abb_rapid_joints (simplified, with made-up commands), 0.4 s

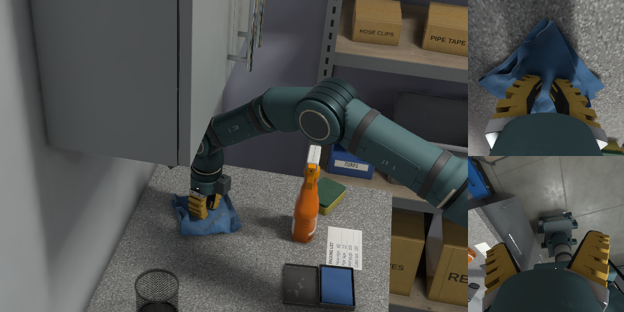R joints -43 37 -9 104 -14 52 44, 458 75 248, 0 0 -100, 0 -100 0, 87. L joints 71 51 1 61 -9 49 9, 266 779 15, 0 0 -100, 97 -25 0, 15. Torso joints 185. Camera -905 384 1058, 78 22 -59, 31 -95 5
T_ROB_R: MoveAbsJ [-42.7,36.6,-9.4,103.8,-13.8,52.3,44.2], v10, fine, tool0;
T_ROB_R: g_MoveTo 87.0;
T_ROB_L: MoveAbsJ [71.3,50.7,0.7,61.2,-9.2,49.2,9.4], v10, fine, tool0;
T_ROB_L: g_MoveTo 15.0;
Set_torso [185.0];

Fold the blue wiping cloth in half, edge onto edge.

T_ROB_R: MoveAbsJ [-42.7,36.7,-9.4,103.7,-13.7,52.4,44.1], v10, fine, tool0;
T_ROB_L: MoveAbsJ [64.0,52.3,-2.7,59.7,-8.2,49.7,22.5], v200, fine, tool0;
T_ROB_L: g_MoveTo 12.5;
